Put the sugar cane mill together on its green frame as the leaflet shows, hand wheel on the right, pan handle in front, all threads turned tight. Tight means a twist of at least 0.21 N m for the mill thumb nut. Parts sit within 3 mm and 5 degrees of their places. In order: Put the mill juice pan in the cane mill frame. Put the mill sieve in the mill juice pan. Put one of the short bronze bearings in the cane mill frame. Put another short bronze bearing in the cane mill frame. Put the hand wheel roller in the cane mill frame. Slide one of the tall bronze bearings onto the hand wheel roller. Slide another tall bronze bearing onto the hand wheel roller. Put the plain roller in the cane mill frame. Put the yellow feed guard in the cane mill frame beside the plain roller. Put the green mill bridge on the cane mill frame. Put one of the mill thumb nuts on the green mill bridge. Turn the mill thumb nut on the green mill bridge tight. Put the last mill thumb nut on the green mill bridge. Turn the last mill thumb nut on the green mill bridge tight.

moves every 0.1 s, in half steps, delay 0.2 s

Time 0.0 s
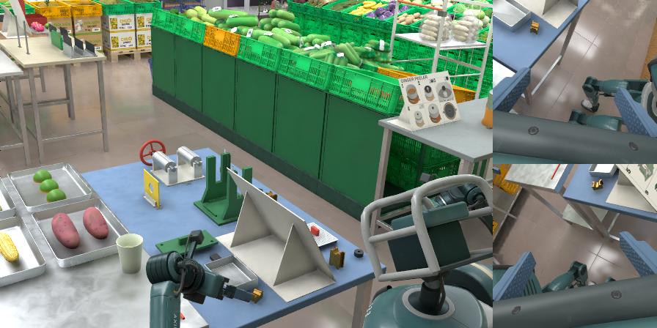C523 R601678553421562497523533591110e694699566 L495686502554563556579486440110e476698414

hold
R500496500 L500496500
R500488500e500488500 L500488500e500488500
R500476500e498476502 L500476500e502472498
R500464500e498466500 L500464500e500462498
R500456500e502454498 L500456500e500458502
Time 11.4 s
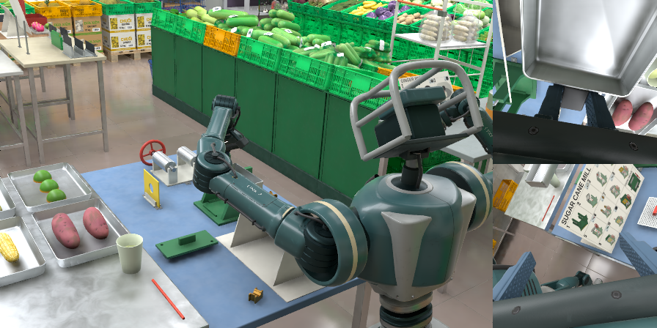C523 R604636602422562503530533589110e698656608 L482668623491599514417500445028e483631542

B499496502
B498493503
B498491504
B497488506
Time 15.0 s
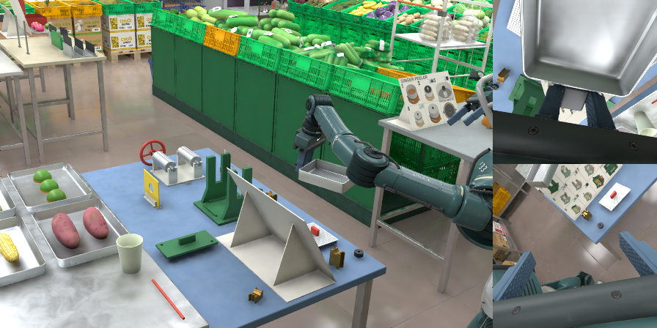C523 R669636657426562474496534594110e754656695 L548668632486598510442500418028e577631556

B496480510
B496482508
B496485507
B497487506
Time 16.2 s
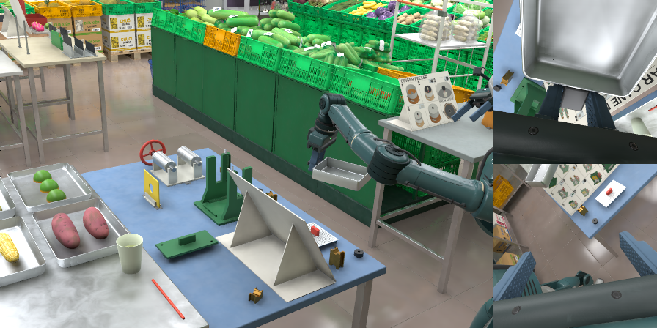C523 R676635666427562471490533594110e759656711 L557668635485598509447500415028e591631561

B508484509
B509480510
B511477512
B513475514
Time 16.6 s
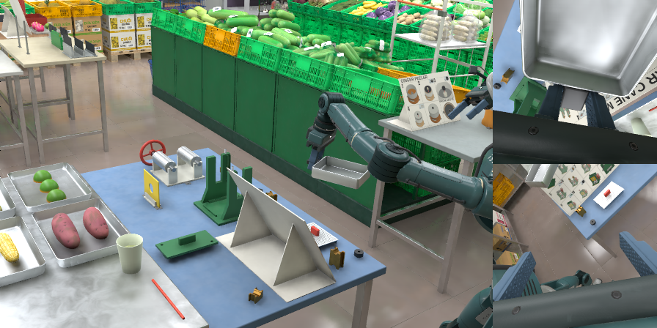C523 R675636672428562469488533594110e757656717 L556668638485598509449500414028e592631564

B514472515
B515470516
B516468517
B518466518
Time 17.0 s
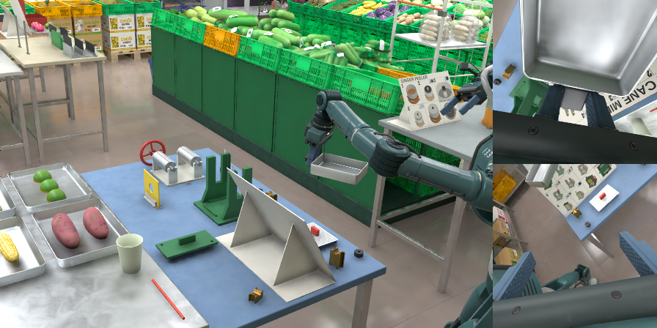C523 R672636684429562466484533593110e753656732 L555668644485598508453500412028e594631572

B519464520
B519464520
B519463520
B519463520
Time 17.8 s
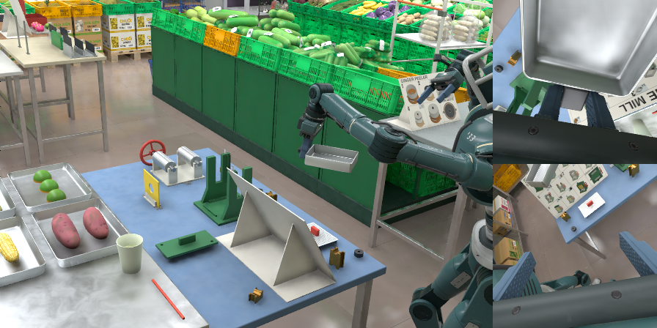C523 R662636715434562457473534590110e737656772 L551668662484598506464500407028e598631594

B517467518
B516468517
B514471516
B513474514
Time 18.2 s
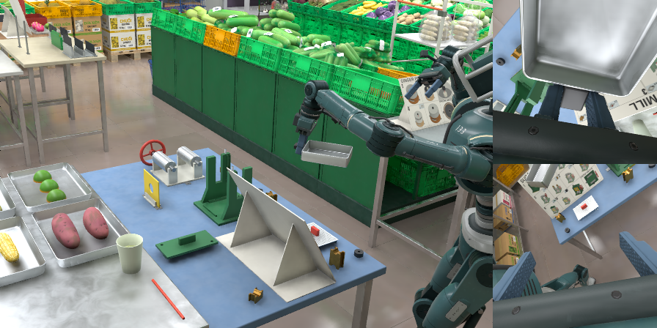C523 R656636730437562454468533589110e727656791 L548668670484598505469500405028e599631606

B512477513
B511480511
B509482509
B507485508
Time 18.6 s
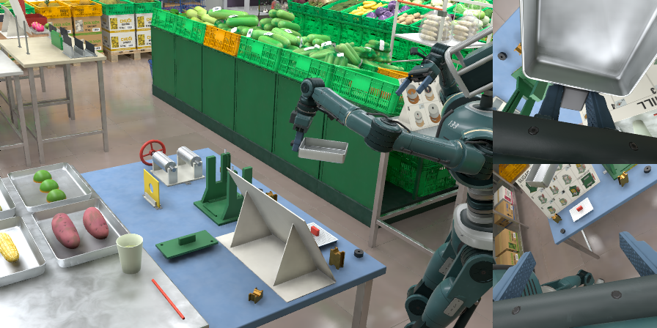C523 R651636740439562451464534587110e719656805 L546668676483598505473500404028e599631614

B505489506
B503494504
B502497502
B504498502
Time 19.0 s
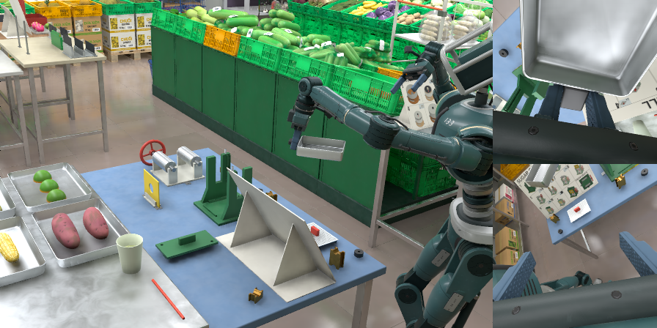C523 R648636745440562450462534586110e714656812 L544668679483598504476500403028e599631619

B512495506
B522491511
B533488516
B541485521
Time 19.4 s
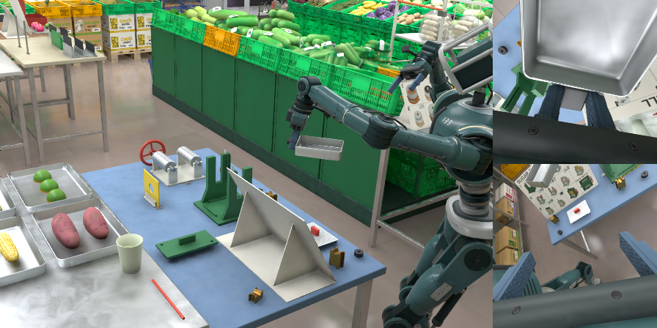C523 R645635746440562449461533586110e710656815 L542668678483598504477500403028e598631620

B549482525
B554480528
B558479530
B560478531
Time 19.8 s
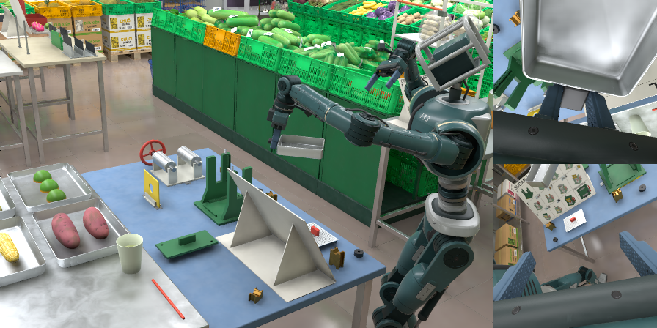C523 R623635754444562445455533583110e686656825 L525668679483598503484500401028e586631624

B561477532
B559478531
B558479530
B553481527
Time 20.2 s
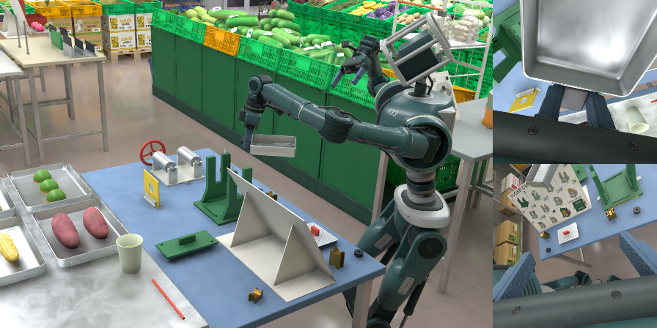C523 R591636762450562440447533578110e649656839 L501668678483598501493500400028e568631629

B547483524
B539485520
B530488516
B521492511
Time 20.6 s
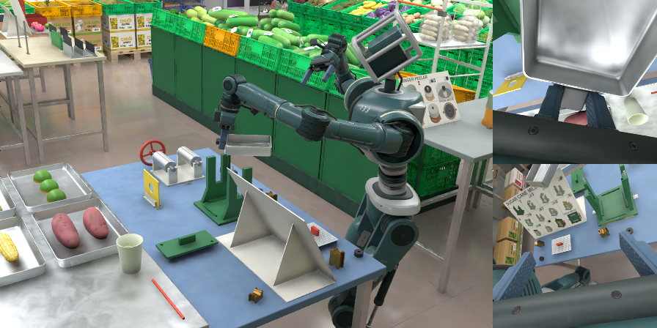C523 R564636766455562436441534574110e614656848 L481668675483599500501500400028e552631631

B511496506
hold
hold
hold
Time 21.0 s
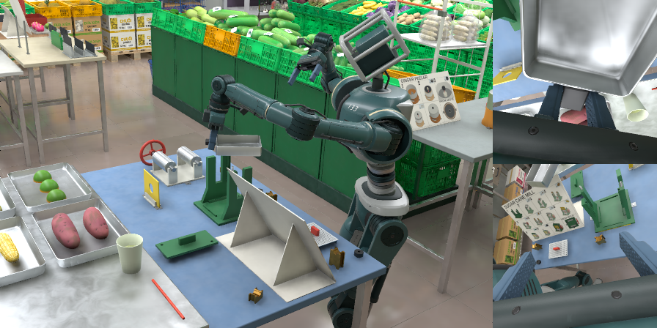C523 R555636767457562434439534572110e599656851 L474668674483599499504500400028e545631632

hold
hold
L506504510500478498500
L513510522500454500500
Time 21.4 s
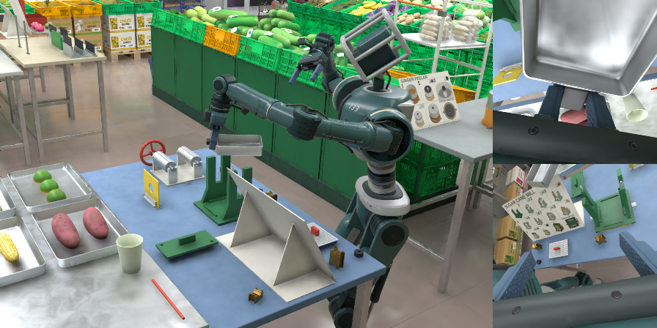C523 R556636767457562435439533572110e600656851 L475668674483598499504500400028e545631632

L515512528500448500500
L515514526500448498500
L517514523500448498500
L517512523502448498500
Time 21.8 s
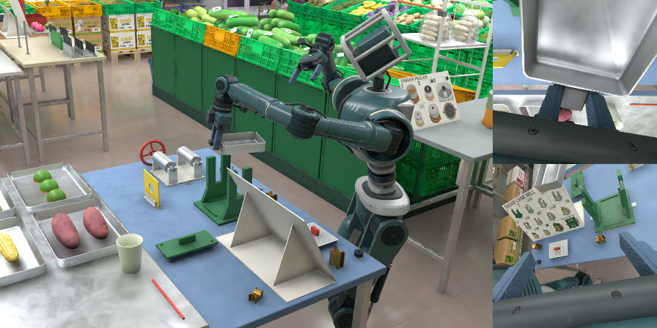C523 R556636767457562434439533572110e599656851 L477670678483598494536500407028e544631635

L515512524502448498500
L515514526500448498500
L517514525500448500500
L517512525502448500500
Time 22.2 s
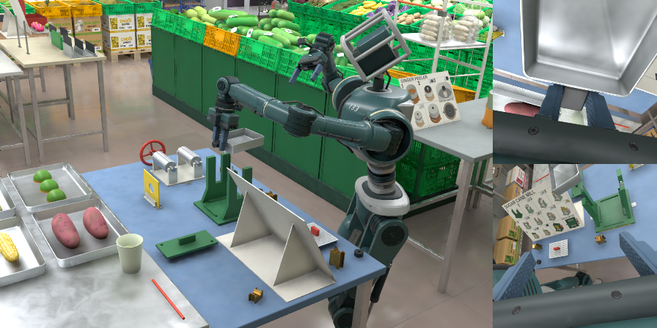C523 R556636767457562435439533572110e599656851 L480674683488598488570500429028e543631639

L519512527502448500500
L517512525502448500500
L517512527502448498500
L519512527502448498500
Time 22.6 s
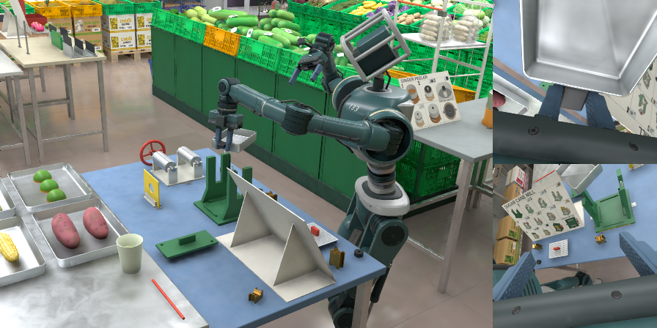C523 R556636767457562435439533572110e599656851 L484677689493598484593500462028e541632645

L519514529500448500500
L519514529500448500500
L519512529502448500500
L519512529502448500500
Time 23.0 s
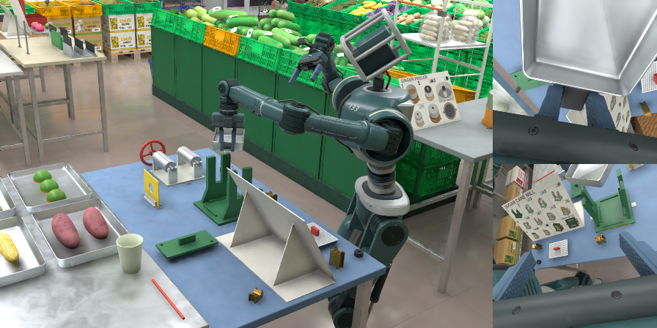C523 R556636767457562435439533572110e599656851 L488680696500598482600500502028e540633651

L519512529502448500500
L519512529502448500500
L519512529502448500500
L519514531500448500500
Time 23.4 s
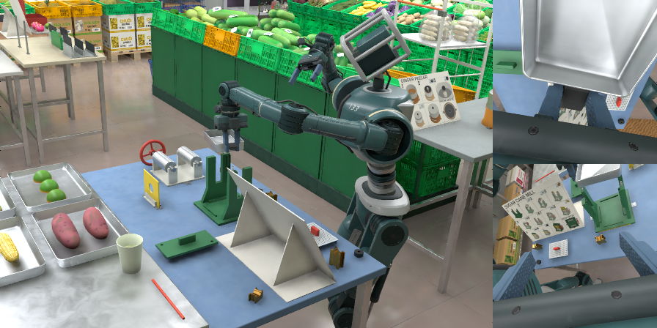C523 R556636767457562435439533572110e599656851 L492683702507598484591500542028e539635656

L519514533500448500500
L517512531502448500500
L517512531502448502500
L519512531502448502500
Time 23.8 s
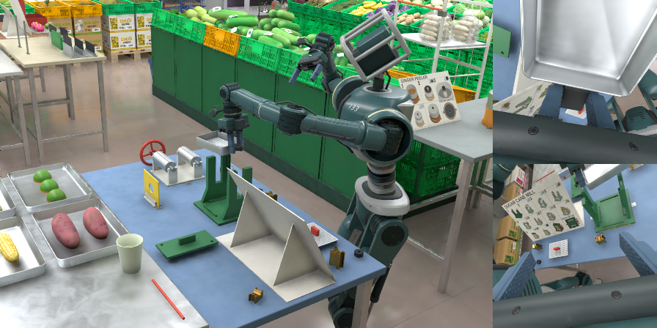C523 R556636767457562435439533572110e599656851 L496686709514598487567500574028e538637659

L519512531502448500500
L517512531502448500500
L517512531500448500500
L519512533500448500500e498500508
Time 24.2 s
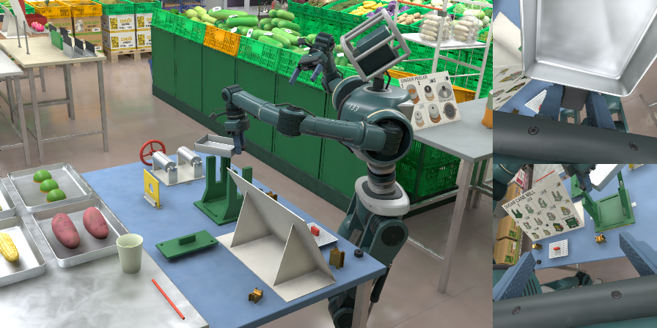C523 R556636767457562435439533572110e599656851 L500689716517598494532500595028e538639661

L517514533500448500500e500500504
L515512532502446500500
L515512530502448500500
L515512530500448500500
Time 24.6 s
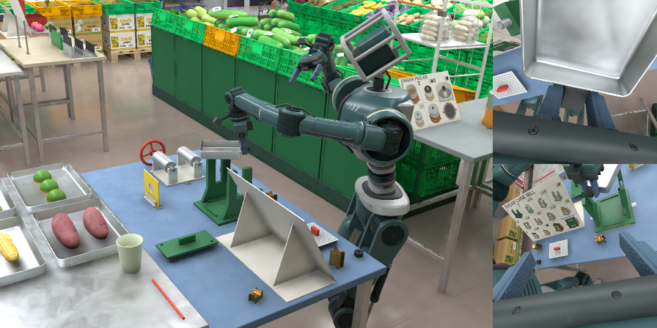C523 R556636767457562434439533572110e599656851 L504693723519598501492500600028e538640662

L517514531500448500500
L515512530500452502500
L509506518500470502500
hold
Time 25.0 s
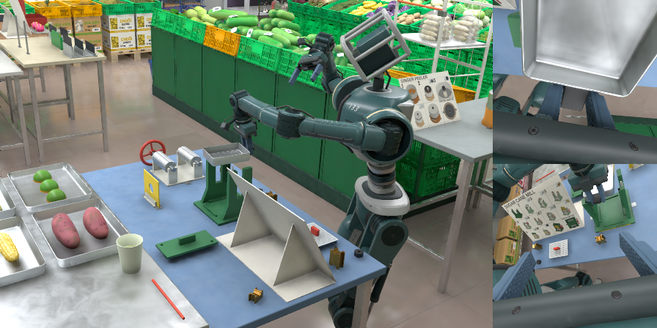C523 R556636767457562435439533572110e599656851 L507696730517598509454500589028e538641662

L500498500500498500500
hold
hold
L496502498498500502500
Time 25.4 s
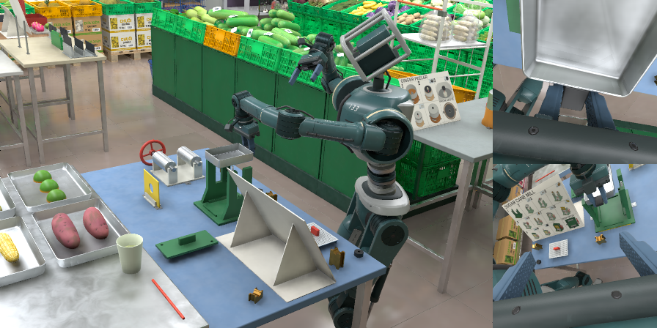C523 R556636767457562435439533572110e599656851 L508696732516598510446500584028e538642662

L494508498
L496532498
L500556498500500502500
L500566500
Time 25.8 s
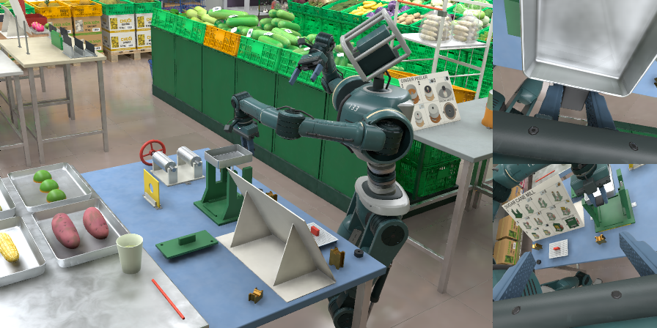C523 R556636767457562435439533572110e599656851 L507698732516598510446500584028e538642662

L500566500
L500566500
L500566500498500502500
L500566500
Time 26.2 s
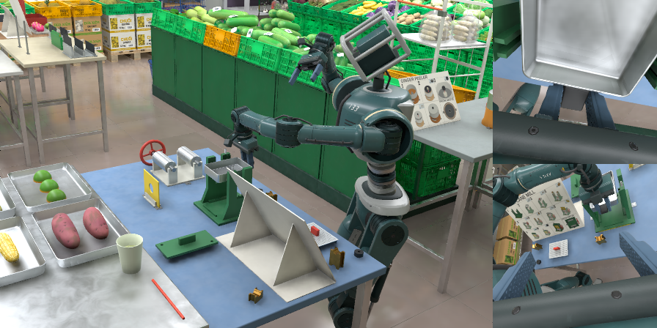C523 R556636767457562435439533572110e599656851 L507713731516598510446500584028e537649662

L500566500
L500566500
L500564500
L500564500
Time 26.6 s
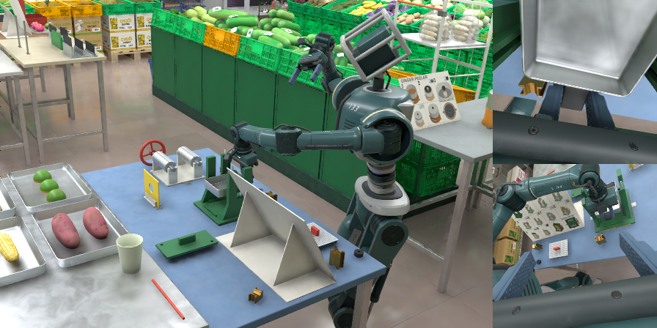C523 R556636767457562435439533572110e599656851 L507728732516598510446500584028e538657664

L500562498
L500536500
hold
L498498500
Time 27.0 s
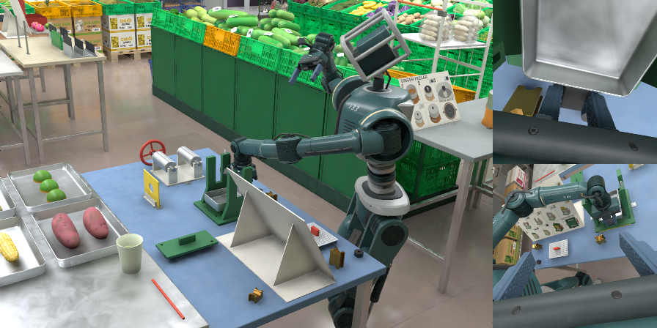C523 R556636767457562435439533572110e599656851 L507742731516598510446500584028e539665666

hold
hold
hold
L500500502498498502500
L500508502
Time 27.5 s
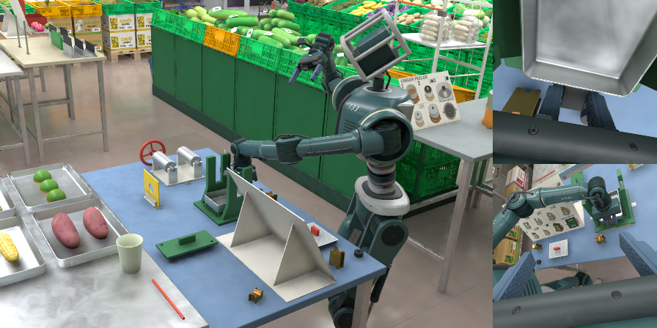C523 R556636767457562435439533572110e599656851 L507742732515598510446500584028e539666667

L500516500
L500518500
L498514500
hold
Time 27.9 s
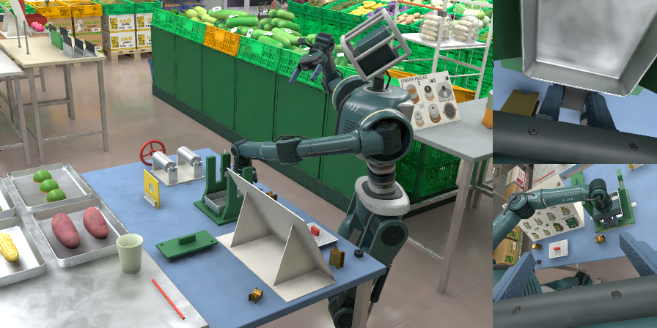C523 R556636767457562435439533572110e599656851 L507745732515598509445500583028e540667668

hold
hold
L500502498500500500514
hold
hold
